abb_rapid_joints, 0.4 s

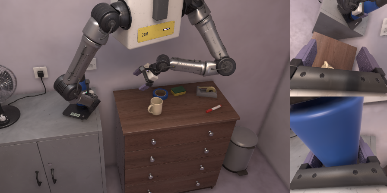R joints -6 36 -110 75 -95 62 -137, -306 -269 174, -99 -3 -13, -3 100 0, 74. L joints 39 21 -124 134 21 -50 -148, -1 -28 350, -41 -57 -71, -91 19 37, 94. Torso joints 758. Base. Camera 1076 -729 1227, -65 45 -61, 54 84 4
T_ROB_R: MoveAbsJ [-5.7,35.5,-110.3,74.5,-95.3,61.7,-137.4], vmax, fine, tool0;
T_ROB_R: g_MoveTo 74.3;
T_ROB_L: MoveAbsJ [38.6,20.8,-123.7,133.6,21.3,-50.1,-148.0], vmax, fine, tool0;
T_ROB_L: g_MoveTo 94.0;
Set_torso [757.7];
Set_base [0.0,0.0,0.0];

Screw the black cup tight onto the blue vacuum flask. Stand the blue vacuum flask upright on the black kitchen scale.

T_ROB_R: MoveAbsJ [-5.8,35.7,-110.4,74.7,-95.7,61.2,-137.3], vmax, fine, tool0;
T_ROB_R: g_MoveTo 94.0;
